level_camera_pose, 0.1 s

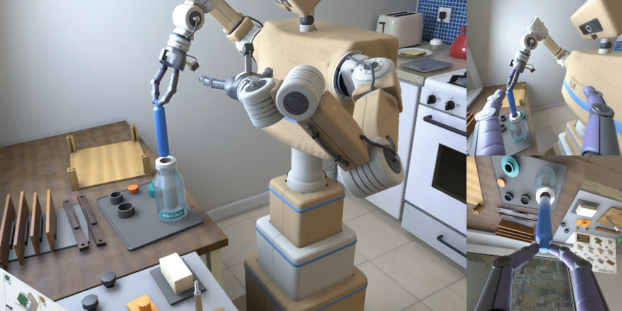R -222 387 1137, -40 86 -33, 64 0 -77, 11, tips 0 -14 146, 0 13 146. L -5 273 947, -20 7 98, 98 -2 20, 126, tips 0 75 146, 0 -74 147. Base. Camera 773, -2 45 90, 100 4 0
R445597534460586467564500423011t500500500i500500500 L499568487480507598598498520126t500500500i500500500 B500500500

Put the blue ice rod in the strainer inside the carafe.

R445600535461586467564500423000t500519491i500473486
